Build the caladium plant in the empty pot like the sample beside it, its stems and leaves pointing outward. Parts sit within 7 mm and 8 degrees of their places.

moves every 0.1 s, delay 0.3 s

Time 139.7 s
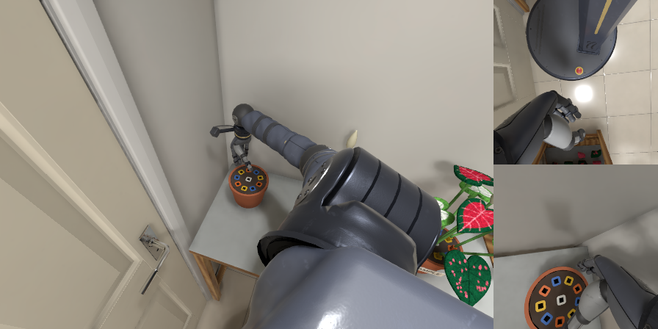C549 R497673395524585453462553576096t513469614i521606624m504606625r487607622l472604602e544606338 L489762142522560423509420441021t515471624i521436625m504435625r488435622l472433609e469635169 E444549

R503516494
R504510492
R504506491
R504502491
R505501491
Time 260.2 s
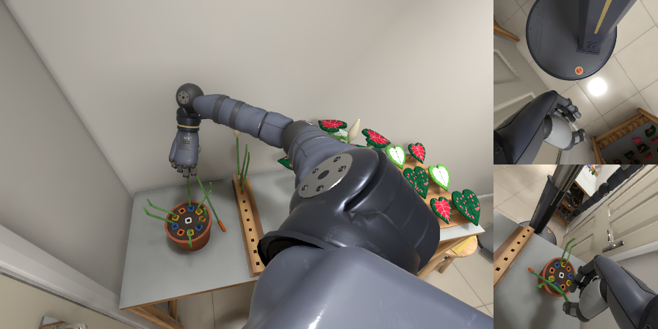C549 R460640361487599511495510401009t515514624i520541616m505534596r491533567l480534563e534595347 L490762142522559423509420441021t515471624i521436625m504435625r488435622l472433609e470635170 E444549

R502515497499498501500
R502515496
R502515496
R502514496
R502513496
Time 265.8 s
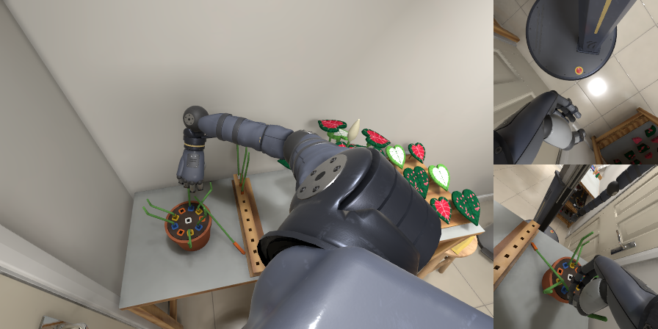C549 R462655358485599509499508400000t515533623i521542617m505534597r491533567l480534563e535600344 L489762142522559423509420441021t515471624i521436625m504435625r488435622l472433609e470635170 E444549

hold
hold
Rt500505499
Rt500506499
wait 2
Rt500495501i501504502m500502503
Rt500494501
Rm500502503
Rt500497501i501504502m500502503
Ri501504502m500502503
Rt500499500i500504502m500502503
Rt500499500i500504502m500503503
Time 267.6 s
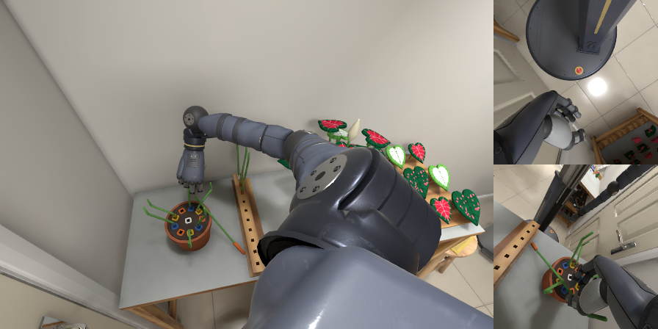C549 R462655358485599509499508400005t515527625i523553622m505541605r491533567l480534563e535600344 L489762142522559423509420441021t515471624i521436625m504435625r488435622l472433609e470635170 E444549

R500499501t500501500i498510502m500511509
R500491503m499511508
R501481505m499512508
R505475505500499499500i500502500m499510506
R513475503499497498500m500507505
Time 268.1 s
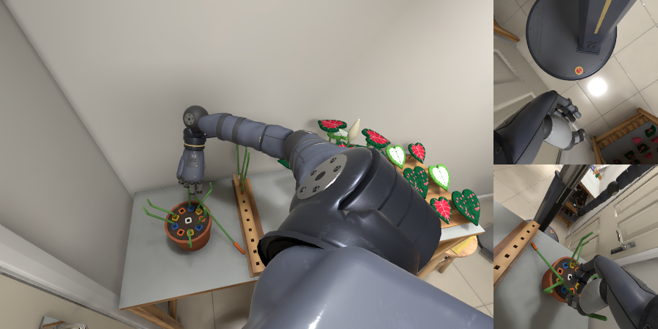C549 R462655358485599508499508400013t515527625i522562625m505549613r491533567l480534563e534600344 L489762142522559423509420441021t515471624i521436625m504435625r488435622l472433609e470635170 E444549

R529484496497494497500m500505504
R544495489495492496500m500504504
R551501484493491496500e537492497
R552501481492492496500m500503503 Le500500500
R550499476489494496500m500502502
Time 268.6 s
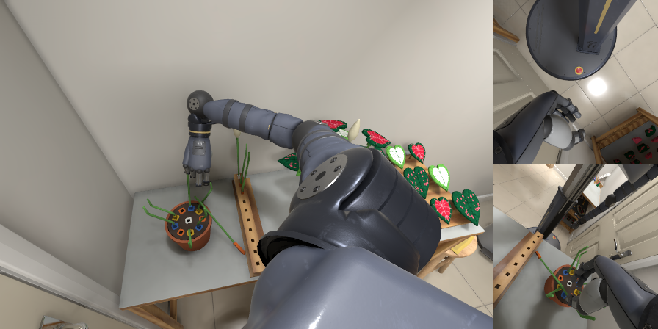C549 R469645359487599506503507400021t515528625i521566625m504562621r491533567l480534563e540595347 L490762142522559423509420441021t515471624i521436625m504435625r488435622l472433609e470635170 E444549

R547496473487495496500
R544492469485498496500
R540488466482502497500
R533483463479507499500
R524479462478511500500
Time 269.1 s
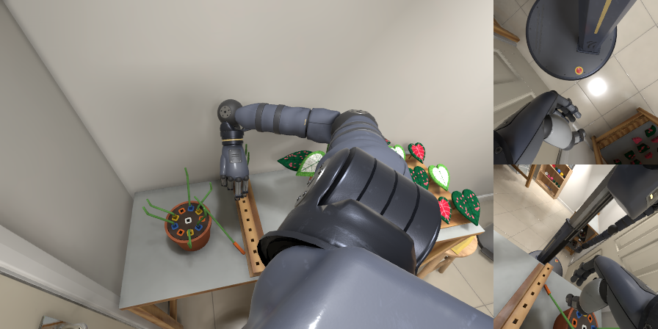C549 R498644346495599486517487402023t515528625i521566625m504566625r491533567l480534563e560586345 L489762142522559423509420441021t515471624i521436625m504435625r488435622l472433609e470635170 E444549

R512477465478514501500
R502477470478517501500
R492478477479520502500
R485479483481522502500
R479481490483524502500
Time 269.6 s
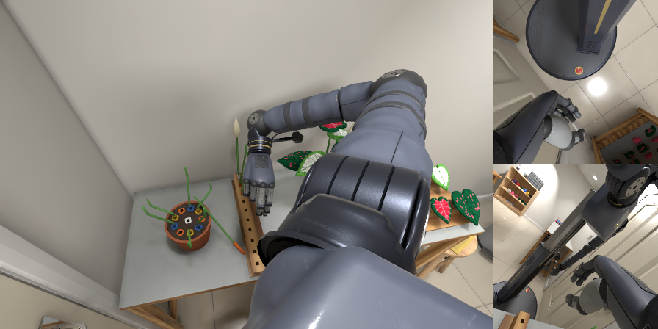C549 R511634327491588454504454411023t515528625i521566625m504566625r491533567l480534563e572564345 L489762142522559423509420441021t515471624i521436625m504435625r488435622l472433609e469635170 E444549

R476484494484525503500
R474486500484525503500
R473488505485525502500
R472491509486526502500
R472494513486526503500
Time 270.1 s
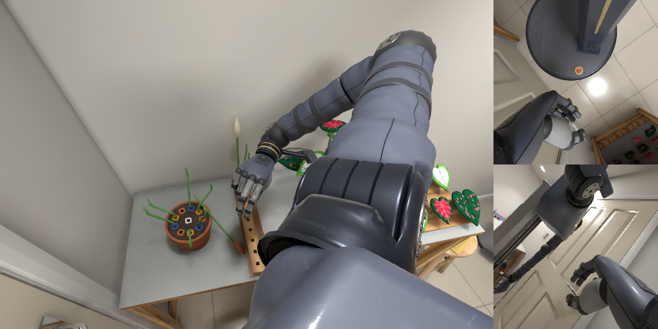C549 R500622317461566435472425440023t515528625i521566625m504566625r491533567l480534563e569549348 L489762142522559423509420441021t515471624i521436625m504435625r488435622l472433609e470635170 E444549

R474497516486526502500
R477500519486526502500
R479503521487526501500
R482505523487526501500
R485508523486527501500
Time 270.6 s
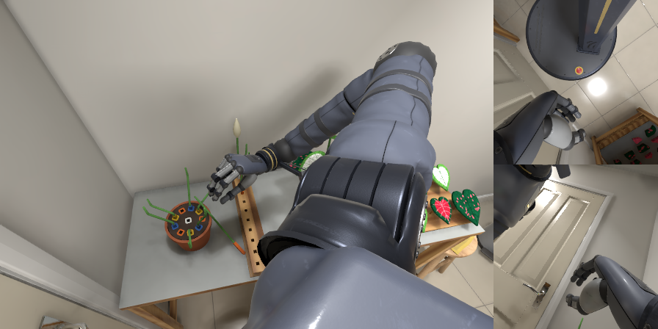C549 R486617323433549444456413476023t515528625i521566625m504566625r491533567l480534563e571553347 L489762142522559423509420441021t515471624i521436625m504435625r488435622l472433609e470635170 E444549

R488511523486527500500
R492515522486526499500
R496518521486526499500
R500520520486526498500
R502522518486525498500e510526485
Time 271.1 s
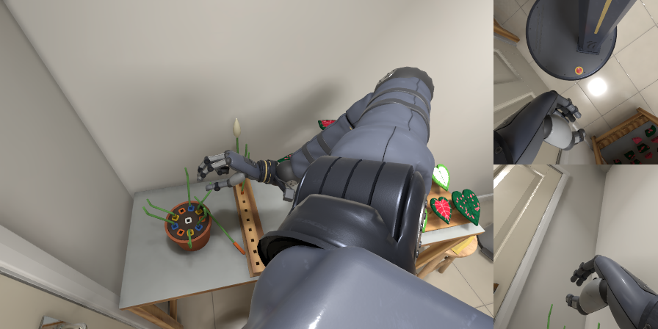C549 R476620337411537472457413522023t515528625i521566625m504566625r491533567l480534563e574563344 L489762142522559423509420441021t515471624i521436625m504435625r488435622l472433609e470635170 E444549

R506525514485525497500e511528482
R509528511484524497500
R511529507484524496500
R513530504483524495500
R514532498482523495500
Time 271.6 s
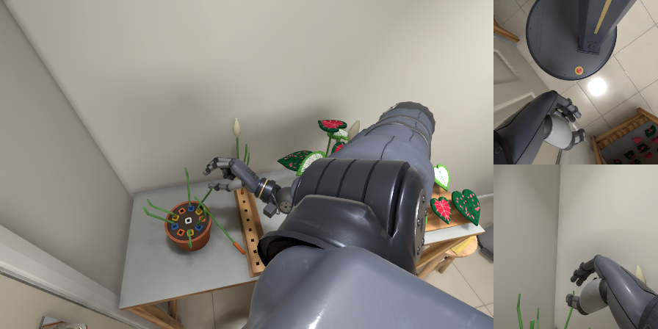C549 R476634349408538508476428565023t515528625i521566625m504566625r491533567l480534563e579576337 L489762142522559423509420441021t515471624i521436625m504435625r488435622l472433609e470635170 E444549

R515533492482522494500
R516533487481521494500
R517533483480520494500
R516532479480521495500e500524476
R514529476481522496500 Le498500498
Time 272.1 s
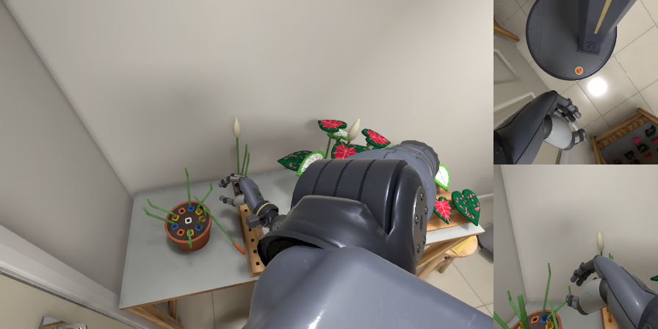C549 R485652349421553531505455589023t515528625i521566625m504566625r491533567l480534563e584591325 L489762142522559423509420441021t515471624i521436625m504435625r488435622l472433609e470635170 E444549

R510523473483523498500
R507519471485523500500
R503519474486522501500
R499521480488519501500
R495520492493512500500
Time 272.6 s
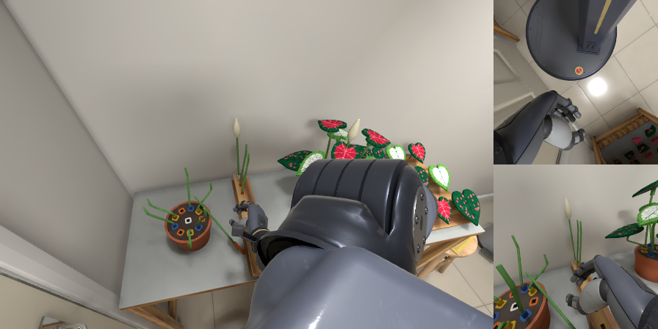C549 R493668337439570538541487590023t515528625i521566625m504566625r491533567l480534563e584605310 L489762142522559423509420441021t515471624i521436625m504435625r488435622l472433609e470635169 E444549

R492516502
R495509504
hold
R500500500500500500500
hold
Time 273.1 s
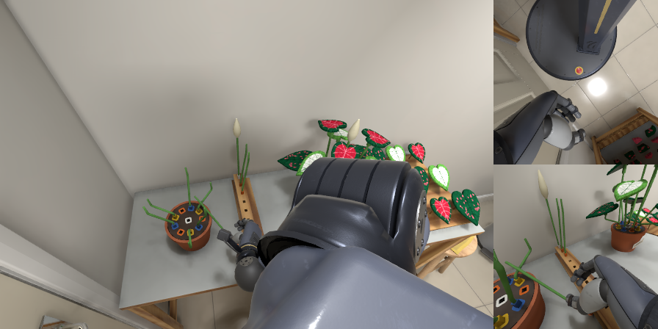C548 R492677331448575541561499579023t515528625i521566625m504566625r491533567l480534563e577618297 L489762142522559423509420441021t515471624i521436625m504435625r488435622l472433609e470635170 E444549

hold
R497505503
R493510506
R489514508
R488516508499501500500
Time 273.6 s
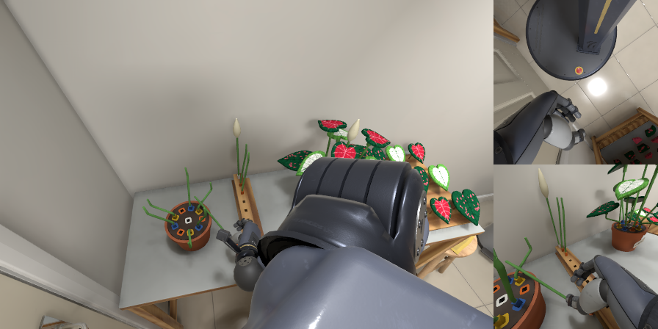C548 R491678331448575541561499579023t515528625i521566625m504566625r491533567l480534563e576618297 L489762142522559423509420441021t515471624i521436625m504435625r488435622l472433609e470635170 E444549

R489515507
R491513507
R492510506
R494508505
R495507504
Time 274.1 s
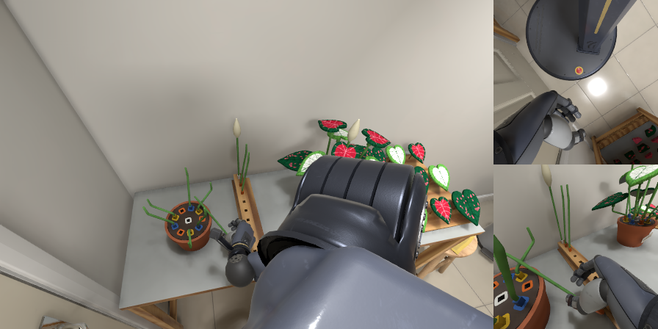C549 R486686335448575541562500579023t515528625i521566625m504566625r491533567l480534563e570622296 L489762142522559423509420441021t515471624i521436625m504435625r488435622l472433609e470635170 E444549

R496506503
R497505502
R497504502
R498503501e497500504
hold
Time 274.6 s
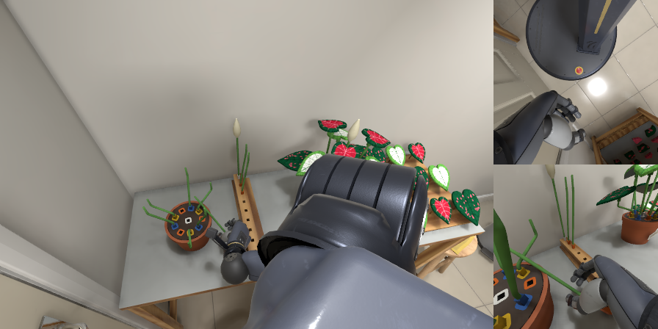C549 R483690338448575541562500579023t515528625i521566625m504566625r491533567l480534563e566625296 L489762142522559423509420441021t515471624i521436625m504435625r488435622l472433609e470635170 E444549

hold
hold
Rt500505500i500498500m500497500
Rt501512497i501495499m500495498
Rt501512497i501495499m500495498
Rt501512497i500495499m500495498
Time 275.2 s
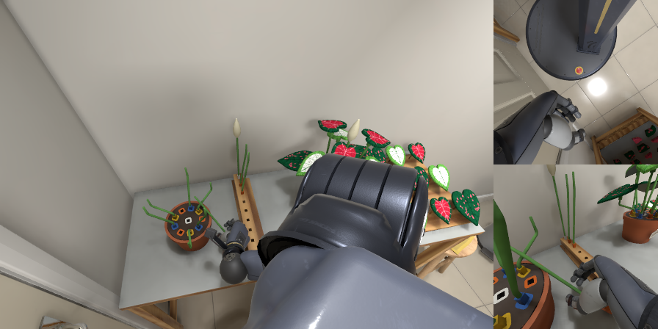C549 R482691338448575541562500579023t515528625i521566625m504566625r491533567l480534563e564625297 L489762142522559423509420441021t515471624i521436625m504435625r488435622l472433609e470635170 E444549

Rt501510497i500495499m500495498
Rt502510496i499495498m500495497
Rt502511495i500495498
Rm500495498
hold
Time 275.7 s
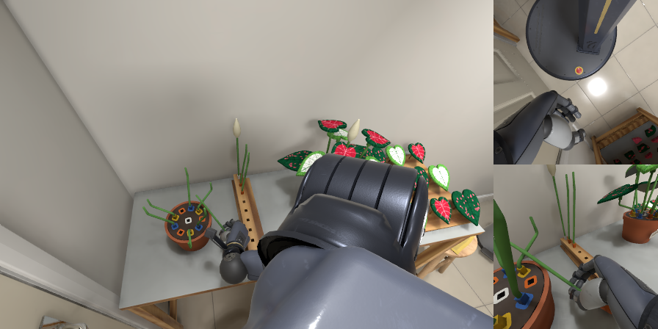C549 R482691338448575541562500579004t516541622i522560625m504560623r491533567l480534563e564625297 L489762142522559423509420441021t515471624i521436625m504435625r488435622l472433609e470635170 E444549

Ri499494498
hold
Rt500509496
R500499500
R502497499
R504495497
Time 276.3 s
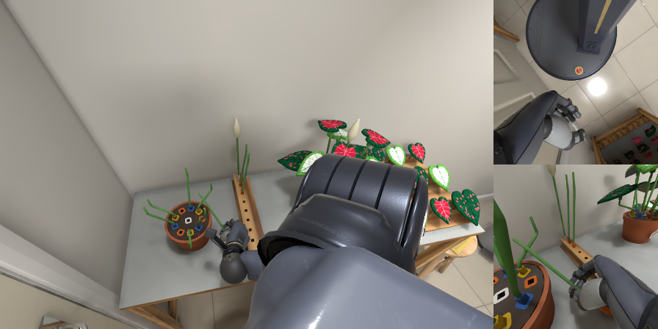C549 R482691338448575541562500579002t517543621i522560624m504559623r491533567l480534563e564625297 L489762142522559423509420441021t515471624i521436625m504435625r488435622l472433609e470635170 E444549

R506493496
R507490495
R509486493
R512482491
R513480490501499501500
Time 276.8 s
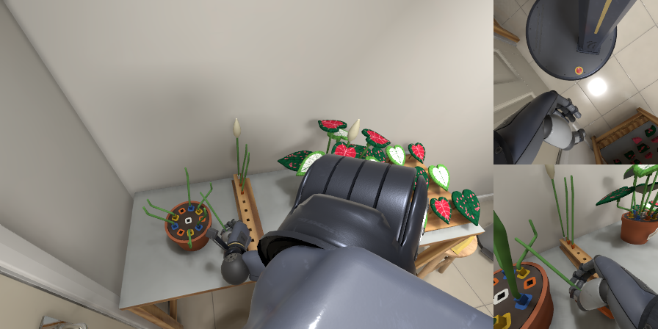C549 R483689337448575541562500579002t516542621i522560624m504559623r491533567l480534563e566624297 L489762142522559423509420441021t515471624i521436625m504435625r488435622l472433609e470635170 E444549

R511479492502498502500
R505474500505494506500
R499469508509490511500
R495469513511488514500
R491472514511487515500e513478523
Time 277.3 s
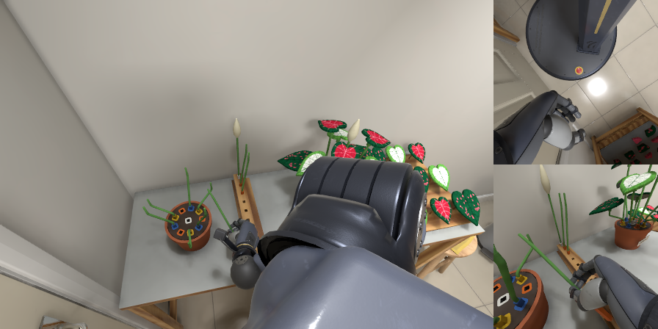C549 R489679332446574541560500580002t516542621i521560624m504559623r491533567l480534563e574619297 L489762142522559423509420441021t515471624i521436625m504435625r488435622l472433609e470635170 E444549

R488474513510486516500 Le498500497
R487476512509486516500
R486477510508486516500
R485477509507486517500
R485477508506487517500
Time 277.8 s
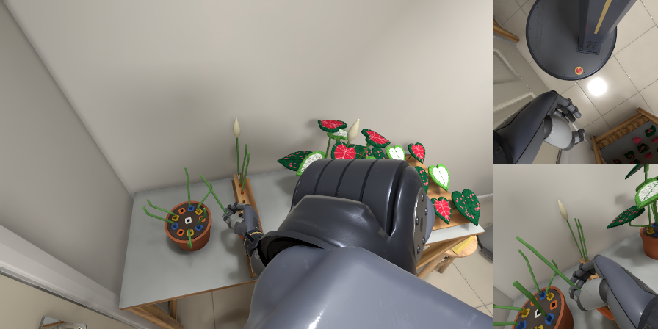C549 R485662338422550537541497591002t516542621i521560624m504559623r491533567l480534563e582608307 L489762142522559423509420441021t515471624i521436625m504435625r488435622l472433609e470635170 E444549

R485476508505487518500
R486475506504486518500
R487476504503486518500
R490483502502488516500
R493492501501490514500
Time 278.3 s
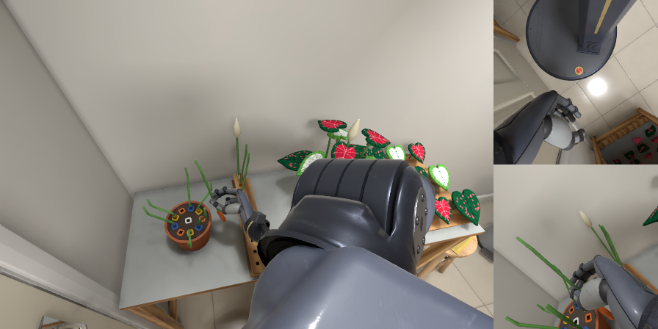C549 R476648342403518519518495598002t516542621i521560624m504559623r491533567l480534563e583601316 L489762142522559423509420441021t515471624i521436625m504435625r488435622l472433609e470635169 E444549

R493502501500493509500
R492510500500497504500
R492514499
R492513500
R492510500500500500500
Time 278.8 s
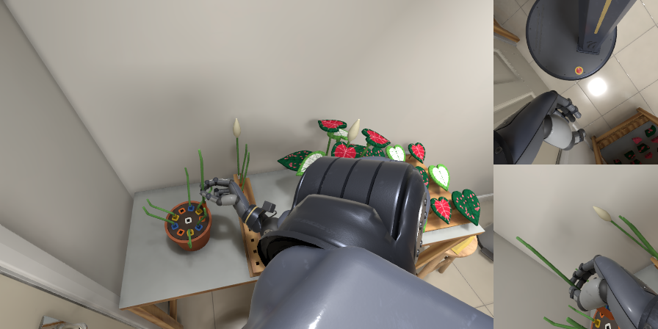C549 R470641343400491498499493600002t516542621i521560624m504559623r491533567l480534563e579601321 L489762142522559423509420441021t515471624i521436625m504435625r488435622l472433609e470635169 E444549

R494508500
R497505500
R499502500
hold
hold
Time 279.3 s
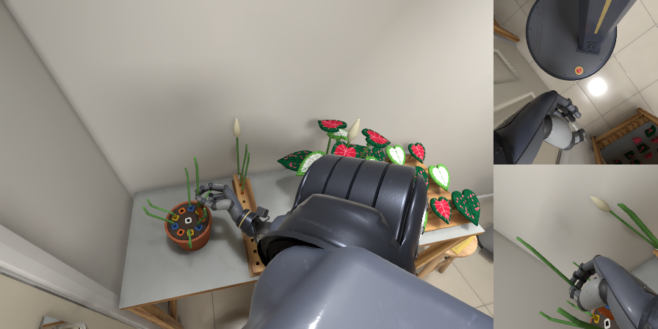C549 R467646343401490498498493600002t516542621i521560624m504559623r491533567l480534563e575608318 L489762142522559423509420441021t515471624i521436625m504435625r488435622l472433609e470635170 E444549

R500502500501499500500
R500505500502498500500
R500506501502498500500
R500506501502498500500
R500506500502498500500
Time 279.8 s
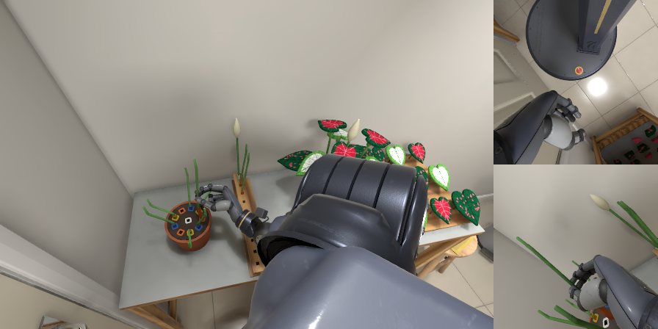C549 R466648343401490496497492600002t516542621i521560624m504559623r491533567l480534563e574608318 L489762142522559423509420441021t515471624i521436625m504435625r488435622l472433609e470635170 E444549

R500505500502498500500
R500503500
hold
hold
hold
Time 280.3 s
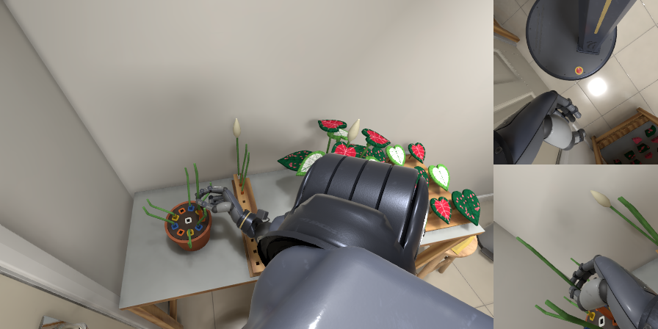C549 R466651343401490493494489599002t516542621i521560624m504559623r491533567l480534563e572609319 L489762142522559423509420441021t515471624i521436625m504435625r488435622l472433609e470635169 E444549

R499502500
R499505500501500500500
R500506500
R500506500
R500505500
R500504500
hold
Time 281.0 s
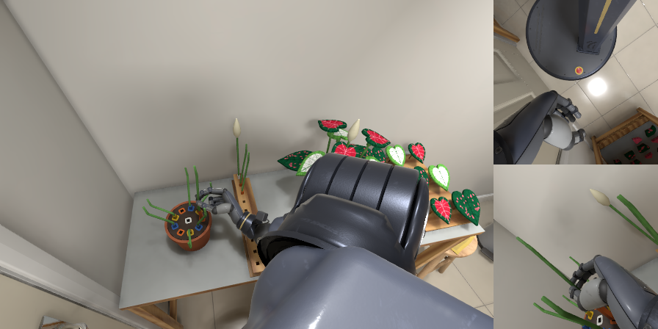C549 R466653343401490492494488599002t516542621i521560624m504559623r491533567l480534563e571610318 L489762142522559423509420441021t515471624i521436625m504435625r488435622l472433609e470635169 E444549

R500501500
hold
hold
R500505500
R500509500
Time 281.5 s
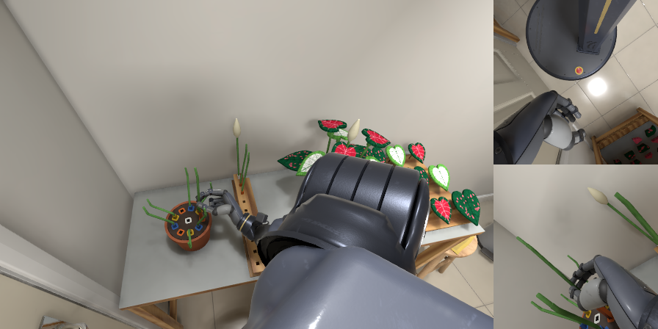C549 R466655343401490492494488599002t516542621i521560624m504559623r491533567l480534563e570611318 L489762142522559423509420441021t515471624i521436625m504435625r488435622l472433609e470635169 E444549

R499511499
R499512500
R500511500
R500509500
R500507500
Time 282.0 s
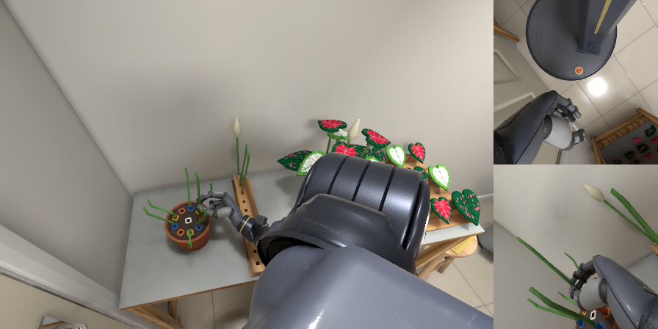C549 R466659343401490492493488599002t516542621i521560624m504559623r491533567l480534563e569613317 L489762142522559423509420441021t515471624i521436625m504435625r488435622l472433609e470635169 E444549

R500505500
hold
hold
hold
Rt501495500i500502500m500503500
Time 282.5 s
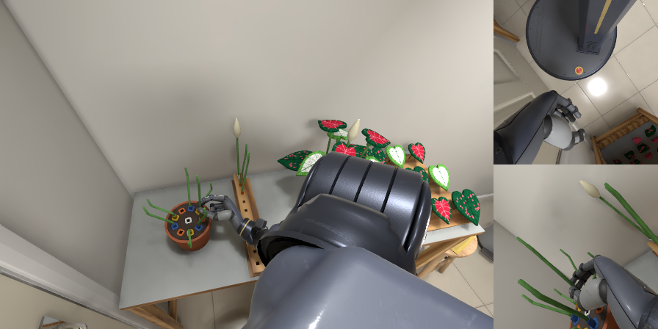C549 R466663343401490492494488599002t516542621i521560624m504559623r491533567l480534563e566616315 L489762142522559423509420441021t515471624i521436625m504435625r488435622l472433609e470635169 E444549

Rt502496500i499502500
Rt503496500i499502500m501503500
Rt501495501i499502500m500503500
Rt498494502i500503501m500504501
hold
Rt498497501m500501501
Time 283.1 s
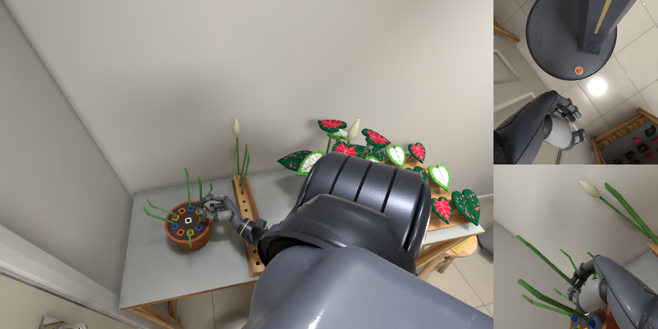C549 R466663343401490492494488599009t518538621i521562624m504562623r491533567l480534563e566616315 L489762142522559423509420441021t515471624i521436625m504435625r488435622l472433609e470635169 E444549

Rt498497501
Rt499496501m500499501
hold
Rm500500501
Rt500499501
R501500500
R505501500
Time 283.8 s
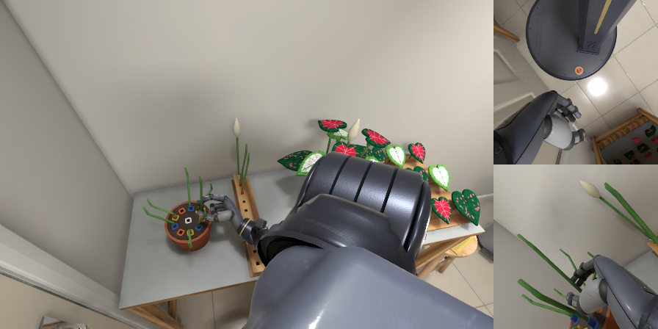C549 R466663343401490492494488599020t515529624i521565625m504564625r491533567l480534563e566616315 L489762142522559423509420441021t515471624i521436625m504435625r488435622l472433609e470635170 E444549

R510501500
R517502501
R524502502
R529502502e511489505
R531500501499500499500
R533488498498501493500
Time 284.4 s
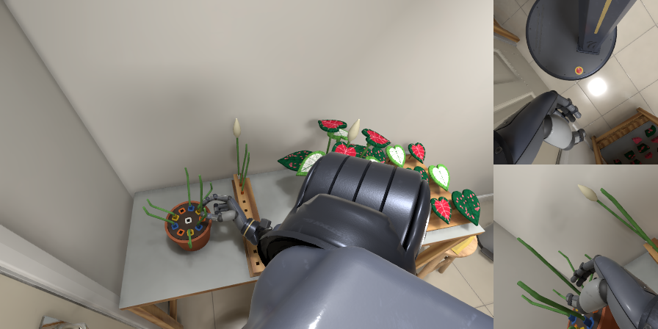C549 R470663343401490492494488599021t515529625i521565625m504565625r491533567l480534563e568614316 L489762142522559423509420441021t515471624i521436625m504435625r488435622l472433609e470635170 E444549

R533475493497500486500
R522473489497496480500
R509478486497491476500
R498484486498486476500
R491490487499483477500
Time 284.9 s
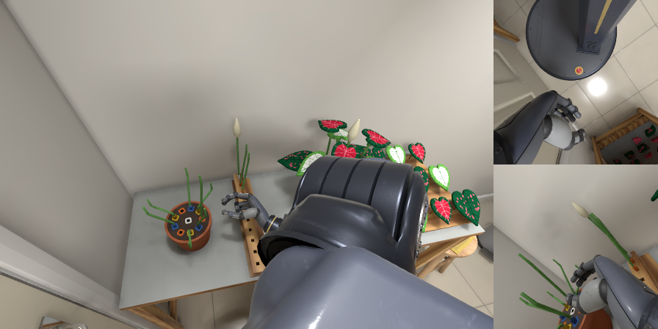C549 R487659342400501493493491599021t515529625i521565625m504565625r491533567l480534563e581600321 L489762142522559423509420441021t515471624i521436625m504435625r488435622l472433609e470635170 E444549

R488494489502481479500
R489495490504479481500
R490496493505477483500
R491497496506477484500
R492498500509478484500
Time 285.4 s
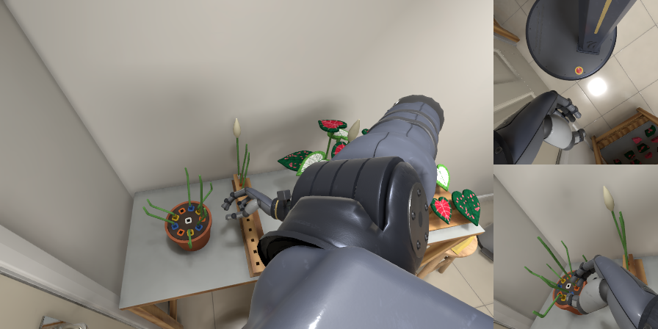C549 R487653334415543469466502594021t515529625i521565625m504564625r491533567l480534563e580571339 L490762142522559423509420441021t515471624i521436625m504435625r488435622l472433609e470635170 E444549

R494499504511478484500
R495498509512478485500
R497498514513479485500
R499497518515481485500
R500496523517482486500
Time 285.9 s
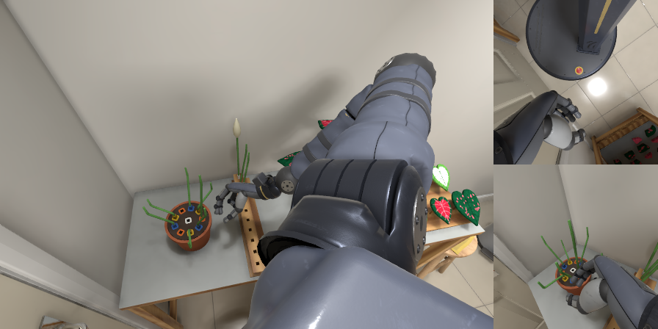C549 R484653332452571448431506572021t515529625i521565625m504564625r491533567l480534563e572556346 L489762142522559423509420441021t515471624i521436625m504435625r488435622l472433609e470635170 E444549

R500494528518483485500
R501492532519485485500
R502489536520486485500
R504486539521487485500
R505483540522488485500
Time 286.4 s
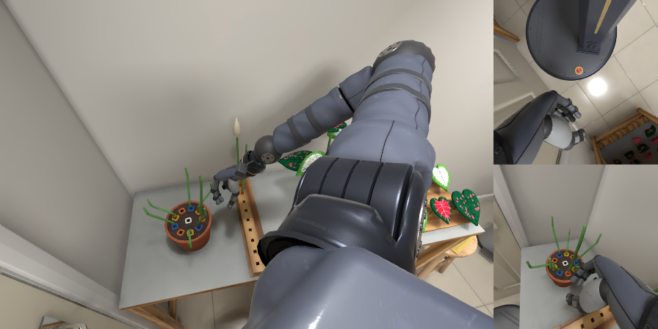C549 R485652344492592463412511546021t515529625i521565625m504564625r491533567l480534563e570553347 L489762142522559423509420441021t515471624i521436625m504435625r488435622l472433609e470635170 E444549

R507480541523490485500
R511476541523492484500
R515474540522493483500
R518477535520494483500
R520483528518496485500
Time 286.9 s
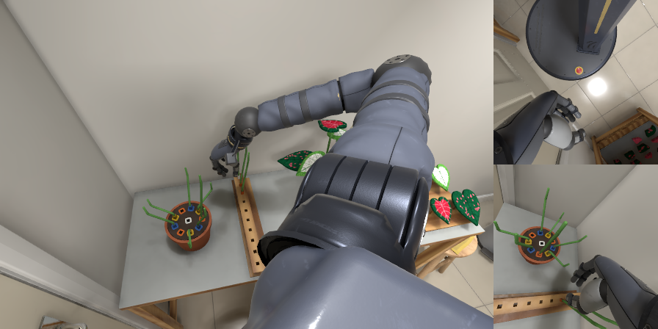C549 R487645364520598499407520532021t515529625i521565625m504564625r491533567l480534563e572559346 L489762142522559423509420441021t515471624i521436625m504435625r488435622l472433609e470635170 E444549

R514498517512498490500
R506511506
R502511501
hold
hold
